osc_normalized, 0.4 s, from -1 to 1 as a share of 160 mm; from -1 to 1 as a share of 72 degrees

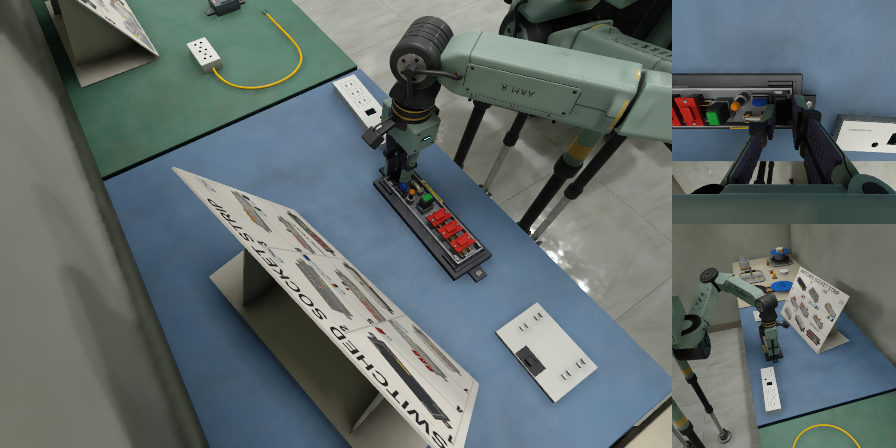R 542 24 45, 0 0 -100, -3 -100 0, 19. Base. Camera 883 353 632, -26 -44 -86, -84 55 -2

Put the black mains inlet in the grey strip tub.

[-0.005, 0.003, 0.001, 0.000, -0.002, 0.000, 0.43, 0.000, 0.000, 0.000]
